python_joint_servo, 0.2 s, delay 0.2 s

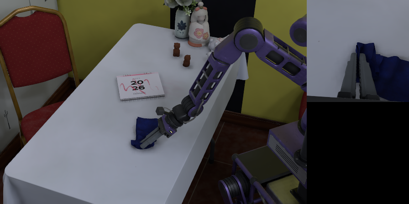R joints -58 49 1 108 149 29 15, 299 578 768, 16 75 -65, 98 -21 0, 5. Torso joints 45. Camera -931 1037 2003, 73 -30 -62, -39 -92 -1
arm.servo_j([-1.019, 0.854, 0.009, 1.889, 2.601, 0.501, 0.258])
arm.gripper.move(0.005)
torso.move(0.045)

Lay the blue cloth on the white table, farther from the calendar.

arm.servo_j([-0.977, 0.697, 0.085, 1.919, 2.505, 0.365, 0.346])
arm.gripper.move(0.004)
